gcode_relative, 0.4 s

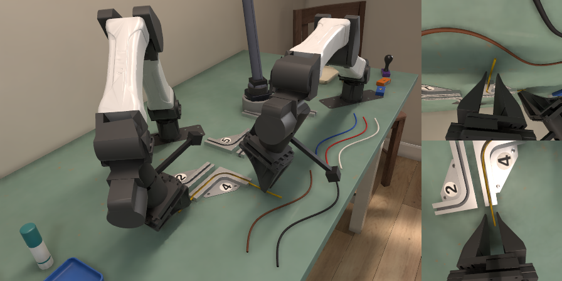R 361 -319 20, -20 28 -94, 79 62 1, 20. L 382 -135 19, -24 -37 -90, 58 -80 17, 21. Camera 889 -368 491, -83 19 -53, 27 96 -8

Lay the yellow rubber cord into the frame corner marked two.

T1 G91 G1 X-1.5 Y0.1 Z-5.7 A0.0 B0.3 C0.2 S13.5
T2 G91 G1 X1.0 Y-1.2 Z-3.5 A-0.4 B-0.3 C0.0 S18.4
